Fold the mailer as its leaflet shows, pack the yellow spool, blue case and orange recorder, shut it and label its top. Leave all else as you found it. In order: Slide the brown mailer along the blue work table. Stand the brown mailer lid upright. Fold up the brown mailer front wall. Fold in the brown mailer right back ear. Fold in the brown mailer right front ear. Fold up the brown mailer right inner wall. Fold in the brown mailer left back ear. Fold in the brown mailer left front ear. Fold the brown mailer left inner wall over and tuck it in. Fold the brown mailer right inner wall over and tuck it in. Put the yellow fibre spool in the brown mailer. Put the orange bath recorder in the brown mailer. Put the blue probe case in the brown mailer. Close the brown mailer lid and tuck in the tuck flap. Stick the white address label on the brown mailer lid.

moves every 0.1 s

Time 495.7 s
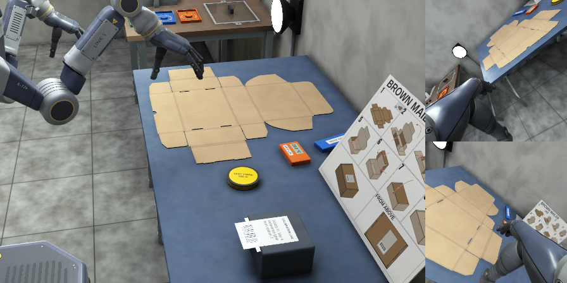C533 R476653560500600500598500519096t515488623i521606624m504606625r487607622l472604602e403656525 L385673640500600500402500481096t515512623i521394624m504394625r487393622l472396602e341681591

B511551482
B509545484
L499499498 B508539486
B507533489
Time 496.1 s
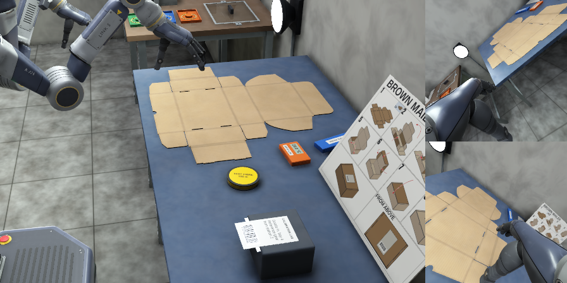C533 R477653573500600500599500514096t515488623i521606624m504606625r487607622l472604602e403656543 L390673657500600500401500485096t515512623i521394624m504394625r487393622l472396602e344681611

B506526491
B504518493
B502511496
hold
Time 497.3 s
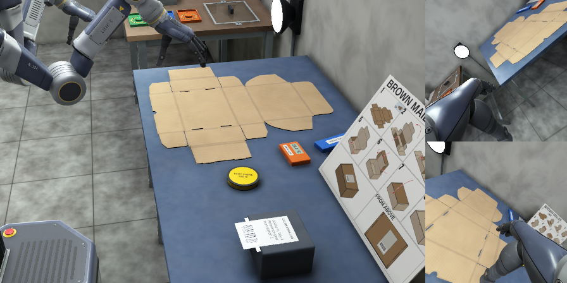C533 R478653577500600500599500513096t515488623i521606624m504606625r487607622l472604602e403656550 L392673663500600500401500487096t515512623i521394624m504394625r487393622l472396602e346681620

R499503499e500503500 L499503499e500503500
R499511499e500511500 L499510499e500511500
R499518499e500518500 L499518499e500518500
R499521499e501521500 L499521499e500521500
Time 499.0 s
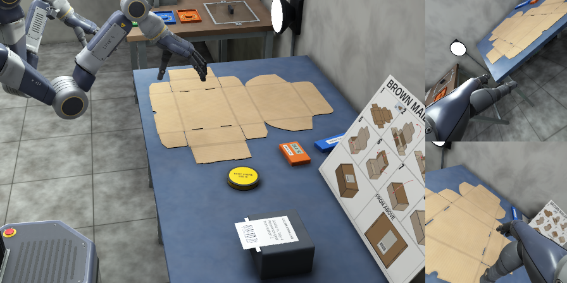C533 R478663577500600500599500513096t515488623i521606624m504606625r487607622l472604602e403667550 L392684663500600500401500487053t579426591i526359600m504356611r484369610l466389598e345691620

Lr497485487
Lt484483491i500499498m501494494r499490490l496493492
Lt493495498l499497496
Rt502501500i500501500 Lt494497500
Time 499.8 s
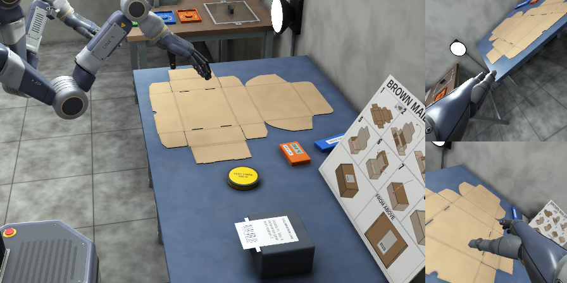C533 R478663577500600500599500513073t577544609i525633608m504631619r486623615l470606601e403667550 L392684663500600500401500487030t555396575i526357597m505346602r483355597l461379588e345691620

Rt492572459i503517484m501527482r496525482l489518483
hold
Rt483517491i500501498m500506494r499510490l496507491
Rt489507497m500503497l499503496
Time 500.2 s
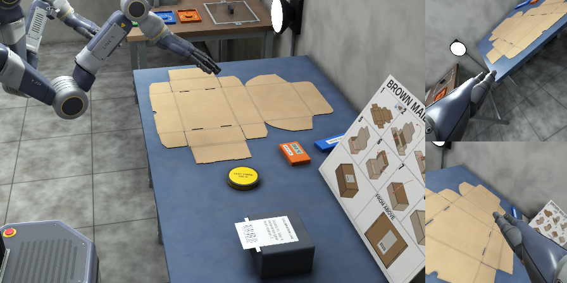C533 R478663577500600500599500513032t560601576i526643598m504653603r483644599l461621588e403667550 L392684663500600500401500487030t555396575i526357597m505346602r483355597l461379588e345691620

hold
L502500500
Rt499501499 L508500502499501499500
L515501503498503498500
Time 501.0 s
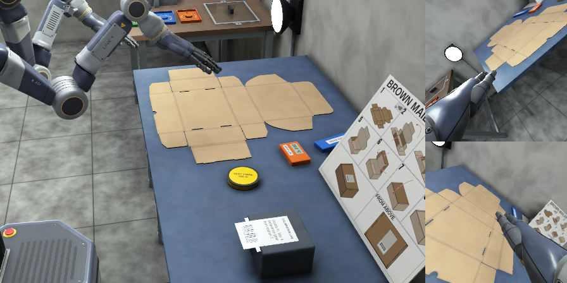C533 R478663577500600500599500513029t555604575i526643597m504654602r483645598l461621588e403667550 L409685666503600492400502496030t555396575i526357597m505346602r483355597l461379588e352691627

L548502501496507499500
L552501499496508500500e524492523
L554501496497508501500e525490525
L555501493498507502500e528487524
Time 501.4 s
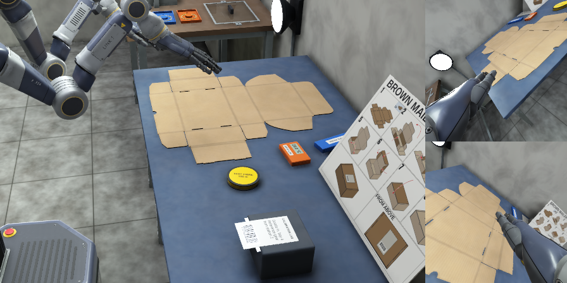C533 R478663577500600500599500513029t555604575i526643597m504654602r483645598l461621588e403667550 L429686665500599487400501506030t555396575i526357597m505346602r483355597l461379588e363687637

L556500490499507503500e530484522
L554500489500506504500e532481521
L551500488502505505500e531479519
L547500488503505506500e531477516
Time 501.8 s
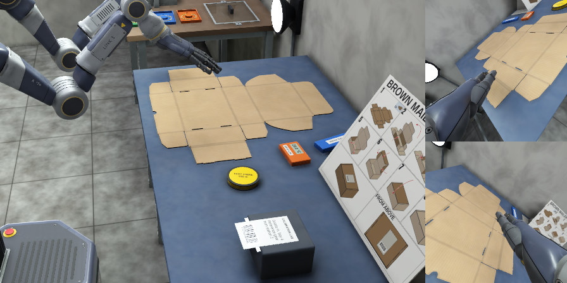C533 R478663577500600500599500513029t555604575i526643597m504654602r483645598l461621588e403667550 L455687661490599488402492517030t555396575i526357597m505346602r483355597l461379588e377679646

R499499499 L543500489504503506500e529476514
L538500491505502505500e527476512
L532499494506501505500e524476510
L527499497506500504500e522477508
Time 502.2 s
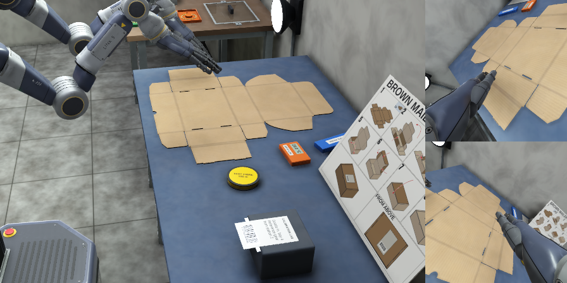C533 R478663577500600500599500513029t555604575i526643597m504654602r483645598l461621588e403667550 L471687658480598495404481518030t555396575i526357597m505346602r483355597l461379588e389668652

L523498499506499503500e519479506
L518498500506499503500e516481504
L514497501505498502500e513483503
L510497501504498501500e509487502
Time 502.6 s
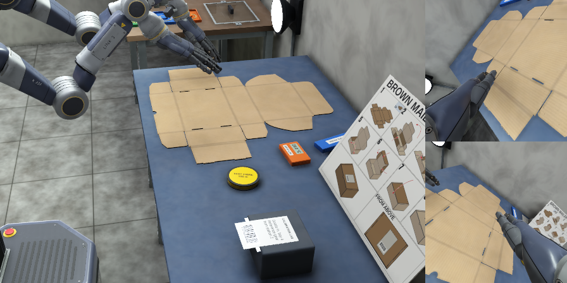C533 R478663577500600500599500513029t555604575i526643597m504654602r483645598l461621588e403667550 L479687659475597502404475515030t555396575i526357597m505346602r483355597l461379588e396660654

L506498501502499501500
hold
L500499499501500500500
hold
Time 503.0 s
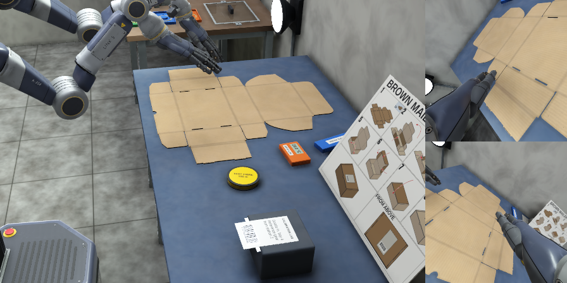C533 R478663577500600500599500513029t555604575i526643597m504654602r483645598l461621588e403667550 L480687660474596504405474514030t555396575i526357597m505346602r483355597l461379588e398658655

hold
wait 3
L498498499
L497498498
hold
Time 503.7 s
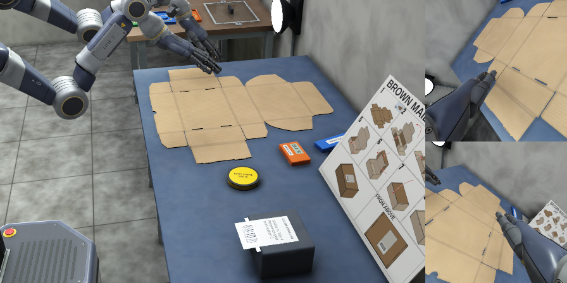C533 R478663577500600500599500513029t555604575i526643597m504654602r483645598l461621588e403667550 L480686659474597504404474514030t555396575i526357597m505346602r483355597l461379588e397658655

hold
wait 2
R502500499500498500500
R507501499499495499500e508498493
R513502498498492499500e513498486
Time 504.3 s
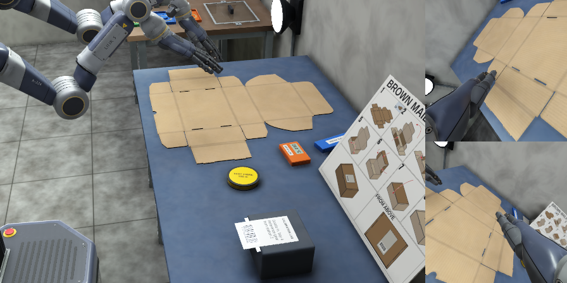C533 R479664577500600499599500516029t555604575i526643597m504654602r483645598l461621588e404667549 L480686659474597504404474514030t555396575i526357597m505346602r483355597l461379588e397658654

R518505496498490499500e516496480
R522508493498487499500e518495474
R524513489498486499500e519495468 L499499499
R525517482498486500500e519495463
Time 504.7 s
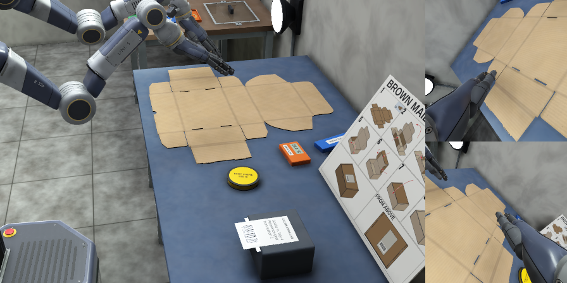C533 R489667575502600495594500534029t555604575i526643597m504654602r483645598l461621588e411665538 L480686659474597504404474514030t555396575i526357597m505346602r483355597l461379588e397658655

R525522475498487502500e517493459
R524526468499489503500e514493457
R521528462500491503500e510493456
R517528457501494504500e506494458
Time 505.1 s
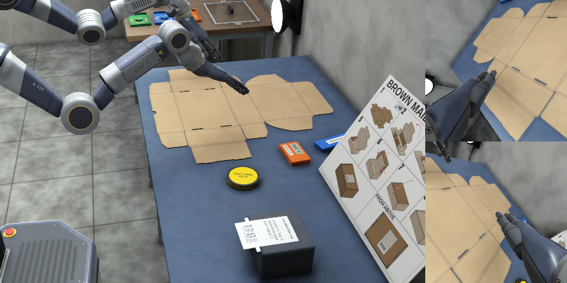C533 R499678562499600492587505550029t555604575i526643597m504654602r483645598l461621588e418662520 L480686659474597504404474514030t555396575i526357597m505346602r483355597l461379588e397658655

R513527456502496504500e503494462
R510524459502498503500e501494467
R506518465502500502500e499495474
R503513474502501502500e499496482
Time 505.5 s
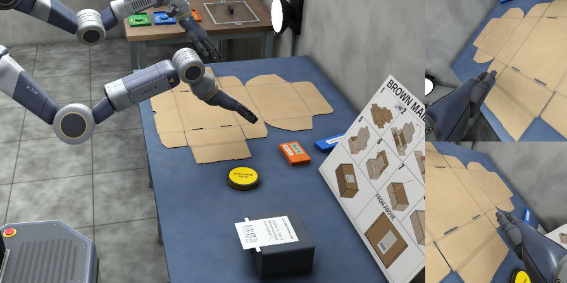C533 R504689545493600495584508553029t555604575i526643597m504654602r483645598l461621588e418660505 L480686659474597504404474514030t555396575i526357597m505346602r483355597l461379588e397658655

R501507485e500497491
hold
hold
hold
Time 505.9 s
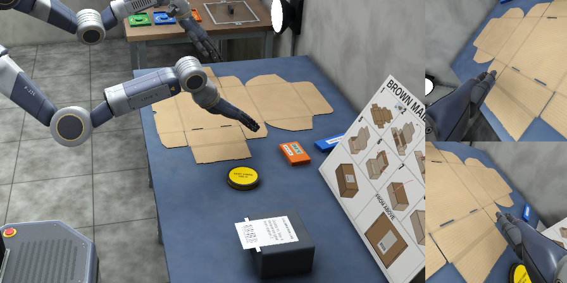C533 R505691541492600496585509552029t555604575i526643597m504654602r483645598l461621588e418659503 L480686659474596504404474514030t555396575i526357597m505346602r483355597l461379588e397658655

hold
hold
R497499500
hold
hold
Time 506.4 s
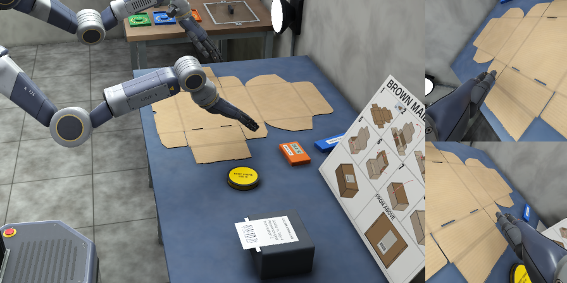C533 R504691541492600496585509553029t555604575i526643597m504654602r483645598l461621588e418660503 L480686659474596504404474514030t555396575i526357597m505346602r483355597l461379588e397658655

R499502499 L499502500
R498515499497500504500 L498516500
R497529500495500507500 L497529500
R498528501497500505500 L497528500
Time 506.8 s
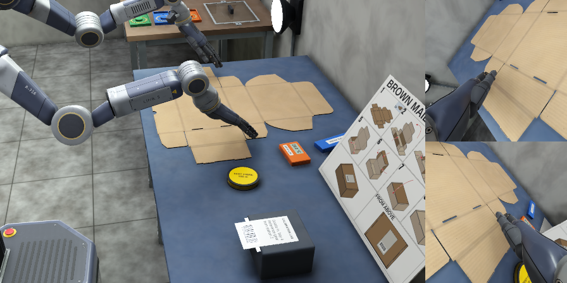C533 R504698541487599492584515552029t555604575i526643597m504654602r483645598l461621588e418659504 L479693659474596504404474514030t555396575i526357597m505346602r483355597l461379588e396661654

R499519499 L498519500500500499500
R499508499500500500500 L498513499
R498502499 L498510499
hold
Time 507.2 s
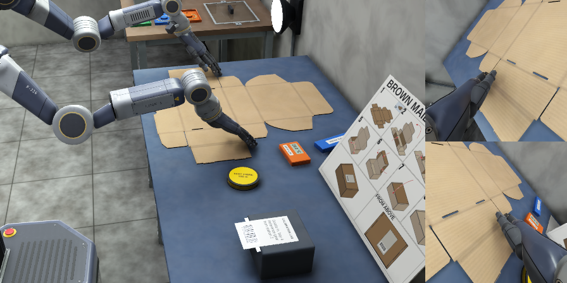C533 R504703541485599491584517552030t555604575i526643597m505654601r483645598l461621588e418660505 L479700659475597504404475514030t555396575i526357597m505346602r483355597l461379588e394664653

L499502500
hold
Lm499501501
Lm499501501
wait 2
Lm499502502
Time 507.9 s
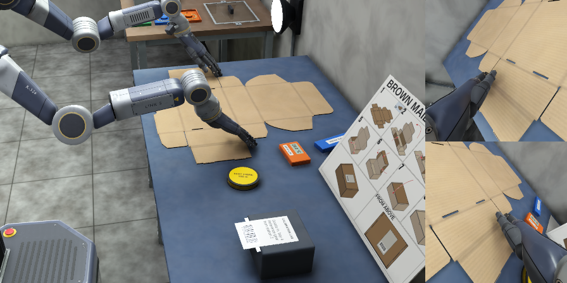C533 R504703541486599491584517552030t555604575i526643597m505654601r483645598l461621588e418660505 L479700659475597504404475514030t555396575i526357597m505346601r483355597l461379588e393664653

hold
Rm499498501
hold
Rm499498502
R495500501m500497503 L497500497m499502503
R488500503 L493499492
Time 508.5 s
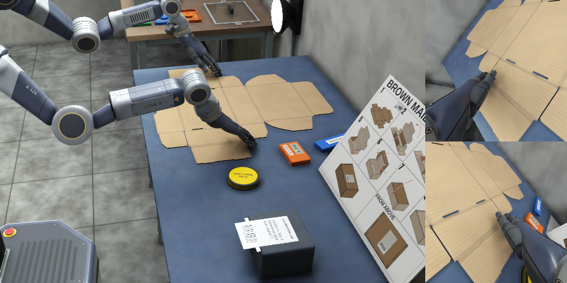C533 R503703541486599491584517552029t555604575i526643597m504653601r483645598l461621588e418660505 L479700659476597504404475514030t555396575i526357597m504346601r483355597l461379588e393664652

R479499502499500501500 L485499490
R470498498499501502500m501497503 L475500491500501501500m501502502
R465498494499501502500m501498503 L468500493m501501501
R463498493499501503500 L466500493499501501500m502502502
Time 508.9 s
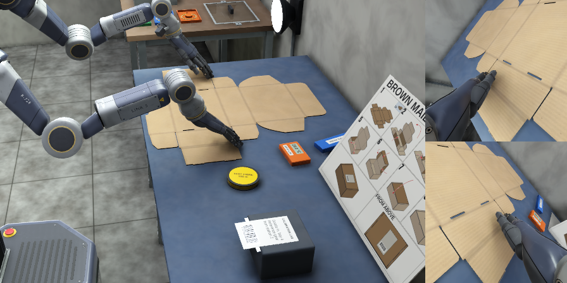C533 R492702540485598491584518551029t555604575i526643597m504652602r483645598l461621588e410668502 L470700655476597504404475514030t555396575i526357597m503346601r483355597l461379588e386671651

R463498493498501503500m501498503e481514490 L467500493m502503503
R464498493498501503500m501499502 L468500494500502501500
R465498493 L467500494
R464499493499500503500m501499501 L467500493
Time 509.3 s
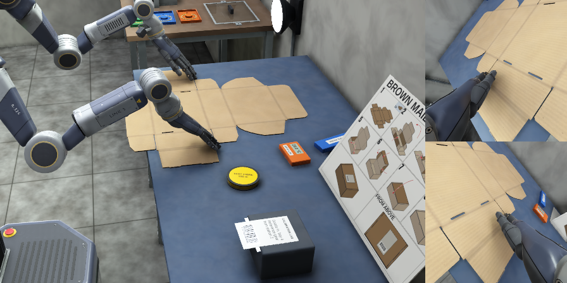C533 R476701537482598489585521549029t555604575i526643597m504653602r483645598l461621588e400675498 L456700653476597504404476516029t555396575i526357597m504347602r483355597l461379587e376679648

R466499494499501503500m502500501 L469500493500501501500
R469498495499501503500 L472500494
R474498495 L476500496500501501500
R479499496499500502500 L481500497m502501502
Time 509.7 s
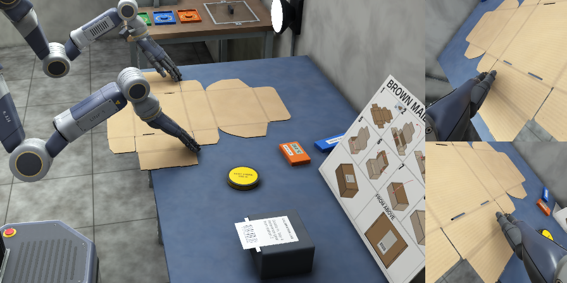C533 R463700535479597488585524548030t555604575i526643597m504654602r483645598l461621588e391681498 L444700650476597504404476517029t555396575i526357597m504347602r483355597l461379587e367684644

R486500497499500502500m501498502 L487500497500501501500
R494500499 Lm502501501
Rm501498501
R499500500m501499501
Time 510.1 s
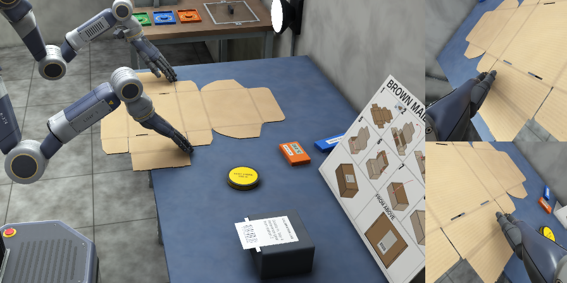C533 R460700534478597488585525547029t555604575i526643597m504654602r483645598l461621588e389682498 L441700649476597505405475517029t555396575i526357597m504347602r483355597l461379587e365685643

Rm501499501
Rl499502497
R498492501m502498502 L502495502500501500500
R497477504500498500500 L509486506499503498500e511492513
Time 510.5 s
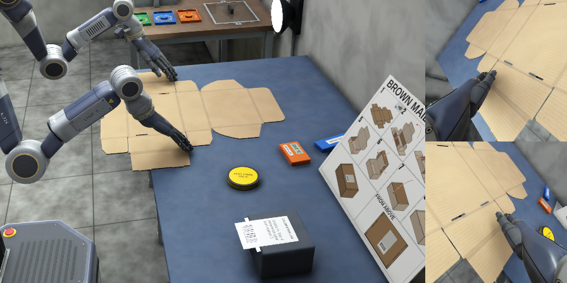C533 R459698534478597488584525548029t555604575i526643597m505653603r483645598l460621588e390682498 L442699650476597504405476519029t555396575i526357597m505348603r483355597l461379587e366685644

R487475510501496498500m501499501 L517486512498505494500
R471488517503493497500m499501499 L521497518497507490500m499499499l499498497
R457501522504491496500 L523508521497508488500
R451506525504490495500 L524512524497508486500
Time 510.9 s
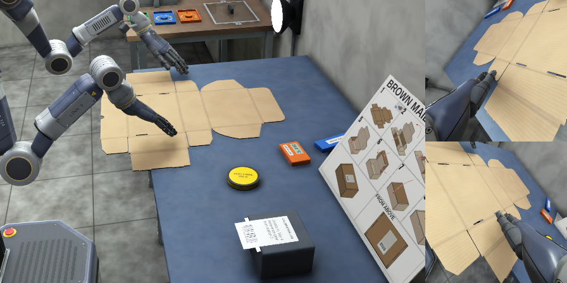C533 R446694542485598490580518558029t555604575i526643597m505653602r483645598l460621588e384685500 L452699658491600502405491530029t555396575i526357597m505347602r483355597l460379588e368682648

R449507526504490495500 L525513524497509486500
R450507526505490495500 L526513524497509486500l500498497
R450508525505489495500 L526513524497509486500
R450508525504489495500 L526513524497509485500
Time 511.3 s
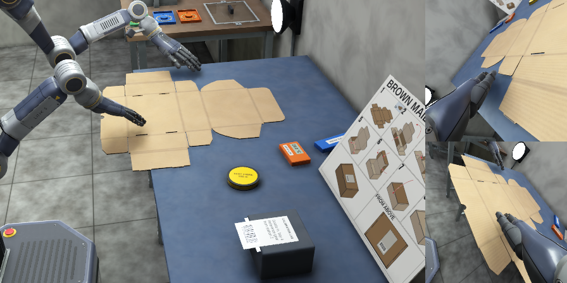C533 R424697553494600495570508571029t555604575i526643597m505653602r483645598l460621588e358691513 L464705668511599497410511542029t555396575i526357597m505347602r483355597l461379588e370680652

R452508525504490496500 L526513522497509485500
R455510523504491496500 L528514518497509486500
R466513516503493497500e440477529 L531515509497510487500
R481515508e464482517 L534515498497510489500
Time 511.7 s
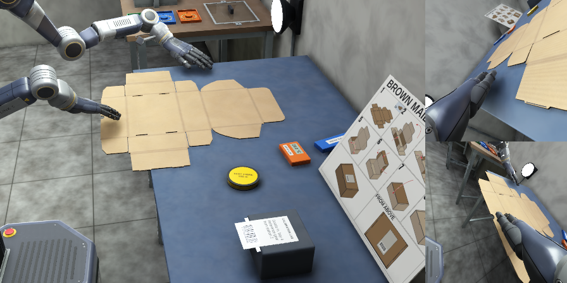C533 R408702562500600500562500578029t555604575i526643597m505653602r483645598l460621588e328684529 L478711675530595489421531553029t555396575i526357597m505347602r483355597l461379588e378674656

R493516502501499500500e482490505 L531513492498508491500
R498518499e490496496 L517507493
R499518499e494498493 L503502497501501499500
R498518500
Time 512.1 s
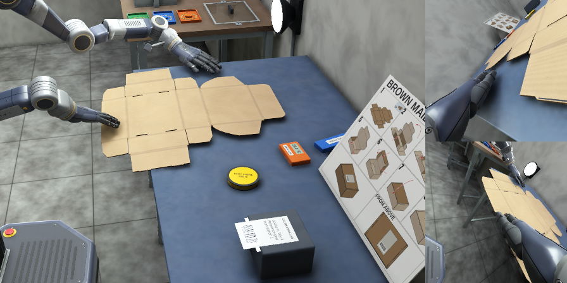C533 R408709563500600500562499579030t555604575i526643597m504654601r483645598l460621588e322681529 L485714673534593486426536557029t555396575i526357597m505347602r483355597l461379588e386667658

R498515500 L499499493500501500500
R499509499m500499502 L506500477500503500500
L511500463500505499500
Rm500498502 L512500458500505499500
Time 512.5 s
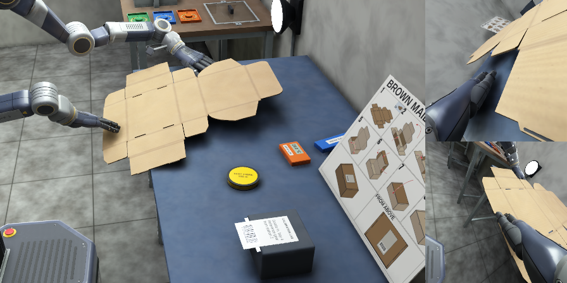C533 R407713563500600500562499579030t555604575i526643597m505654601r483645598l460621588e320680529 L488714662534593484430537561029t555396575i526357597m505347602r483355597l461379588e387669655

L511499458499505499500
L511499459499506499500
R499496499m499498502 L509499465499505499500
R499485499 L505499481500502500500
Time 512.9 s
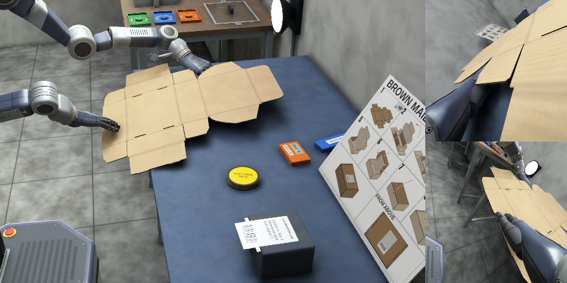C533 R407711563500600500562500579029t555604575i526643597m505654601r483645598l460621588e320680529 L493714646534592481435538566029t555396575i526357597m505347602r483355597l461379588e390669649

R504476501500501499500
R517473504502504497500
R530478507504506496500m500501500 L499499500
R542489511505508496500m500501499
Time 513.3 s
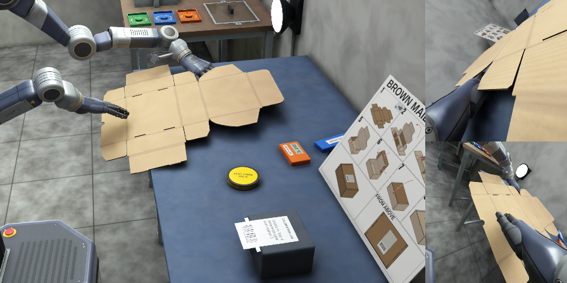C533 R417701565505600504567494574029t555604575i526643597m504654602r483645598l460621588e331686525 L493714646534592481434538565029t555396575i526357597m505347602r483355597l461379588e390669649

R549499514506509495500
R551503514506509495500 Lm499499499
R546506513505507495500
R534511510504506495500m500499500
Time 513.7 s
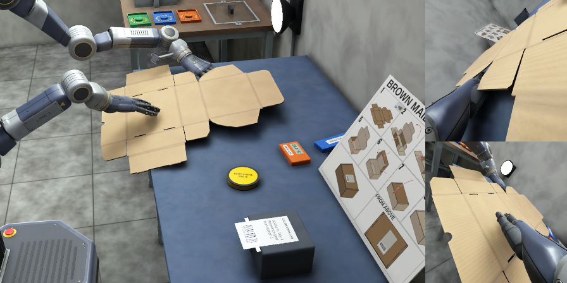C533 R438703571512599510574485565028t555604575i526643597m504650606r483645598l460621588e352691516 L493714646534592481434537565030t555396575i526357597m504346601r483355597l461379588e390669648

R519517507504505495500m500503496
R508522505504503496500
R502525503503502497500
R500527501502502497500m500503496 Li500500501m501501500
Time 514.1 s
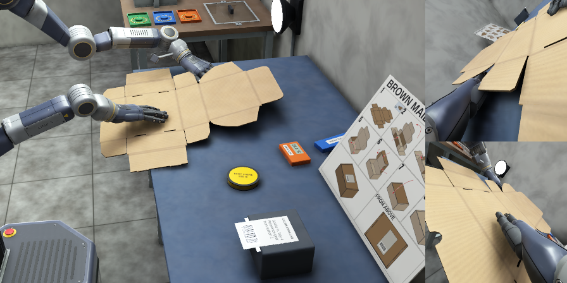C533 R442712574519597515576476561030t555604575i526643597m505654601r483645597l460621588e348690518 L493714646534592481434537565030t555396575i526357597m504346601r483355597l461379588e390669648

R500525501 L499493499500501501500
R499517500500501501500i500500501m500499500 L498480500501503504500i501500500
Ri500499502m499496504 L496469502502505506500t500500499i501498498
Ri501497503m500495504 L493465502502505507500
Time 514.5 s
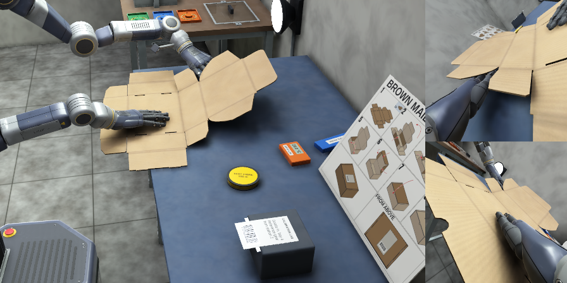C533 R443715574524596517576471558032t555604575i526646594m504657598r482647595l460621587e343689521 L492706647526595482435532569030t555396575i527356597m505347601r483355597l461379588e392667650

Ri501497504r500497504 L490464500501505507500i500499498m500500501e505488513
R496509499497499505500i501496504m500495504r500496505 L487463499500506507500t502499498
Ri501496505m500494506l500501497 L486468499500506506500t503499498
Ri501494506m500493507 L492482499500503504500t501499498
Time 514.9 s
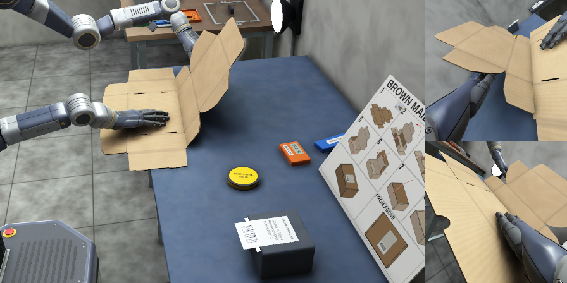C533 R443715574523596517576471559032t555604575i527646593m504656596r482647595l460622587e342689521 L486693647516597481438525575029t555396575i527356596m505347602r483355597l461379588e393663655

Ri501494507m500493508r500495506l500502496 Lt501499498
Rl500502496 Li500500501
Rm500494508r499495506l500502496 Lt502500498
Ri501495506l500500499 L499499499t503500499
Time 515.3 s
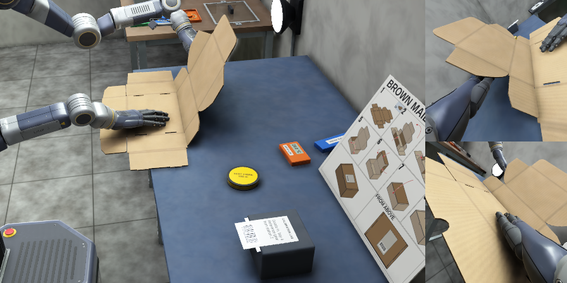C533 R443715574523596517576471559031t555604575i527645594m504656598r482647595l461622587e343689521 L486693647515597481438524575029t554395574i527356596m505347602r483355597l461379588e393662655

Ri501494507m500493509r499494507 L494493498500502500500i500500499
Ri501494507r500493506l500500499 L484479496500508500500i500499498
Ri500494507m500493509l499502498 L473472495500512499500t503501499i500500499
Ri500494507m499494507l499502497 L464479496500512499500t504501499
